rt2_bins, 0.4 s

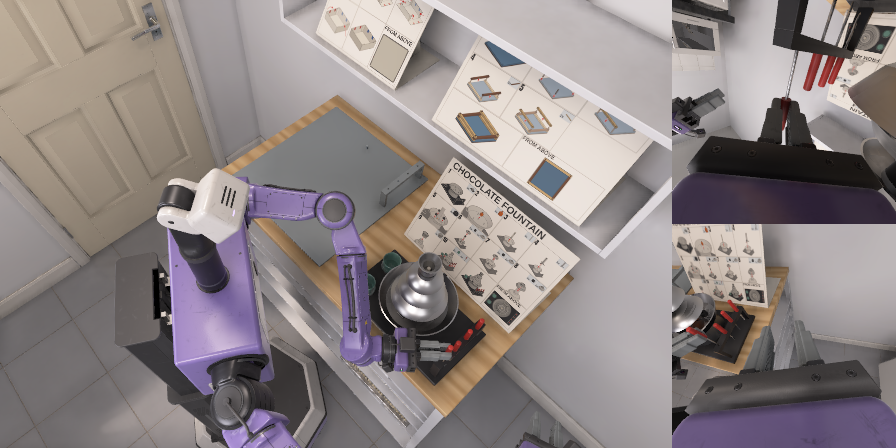R 660 -404 255, 55 65 -53, 76 -65 0, 31. L 539 -190 162, 96 -27 0, 27 96 -1, 12. Base. Camera 200 -490 1325, 12 52 -85, 98 -22 0

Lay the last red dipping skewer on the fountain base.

0 128 128 128 128 128 128 170 128 128 100 128 128 128 255 128 128 128
